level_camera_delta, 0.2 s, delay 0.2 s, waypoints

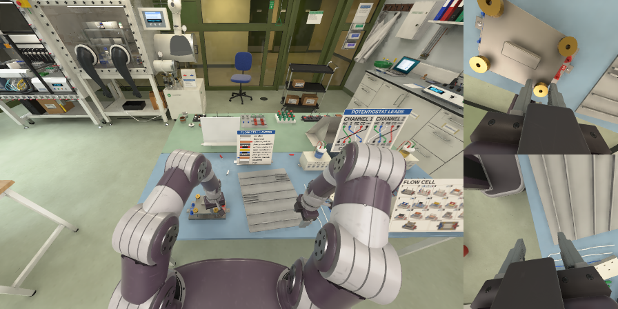R 310 695 313, 0 100 1, -1 -1 100, 64. L -85 775 389, 0 100 0, 96 0 29, 33. Base. Camera 868, 0 69 72, 100 0 0

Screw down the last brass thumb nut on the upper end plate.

R500500500500500501500 L501500500500555500471 B500501500
